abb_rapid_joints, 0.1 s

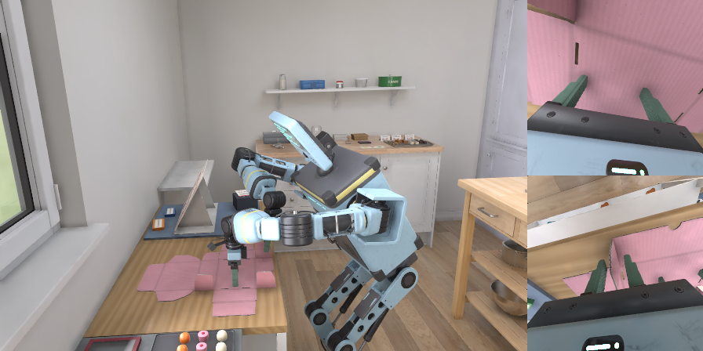R joints 143 19 -108 129 -91 75 -56, 373 -58 852, 18 -5 -98, 27 96 0, 32. L joints 131 18 -106 90 -83 76 -125, 535 59 815, 1 0 -100, -25 -97 0, 94. Torso joints 322. Base. Camera 821 1338 1567, -29 -92 -27, -95 31 -3
T_ROB_R: MoveAbsJ [143.2,19.3,-108.2,129.0,-90.8,75.0,-56.4], vmax, fine, tool0;
T_ROB_R: g_MoveTo 31.6;
T_ROB_L: MoveAbsJ [130.7,18.4,-106.4,89.9,-82.9,75.9,-125.1], vmax, fine, tool0;
T_ROB_L: g_MoveTo 93.9;
Set_torso [321.5];
Set_base [0.0,0.0,0.0];

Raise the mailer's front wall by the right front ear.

T_ROB_R: MoveAbsJ [143.2,19.4,-108.3,128.9,-90.9,75.0,-56.7], vmax, fine, tool0;
T_ROB_R: g_MoveTo 25.6;
T_ROB_L: MoveAbsJ [129.7,17.7,-107.6,89.5,-84.0,75.4,-124.4], vmax, fine, tool0;
T_ROB_L: g_MoveTo 95.8;
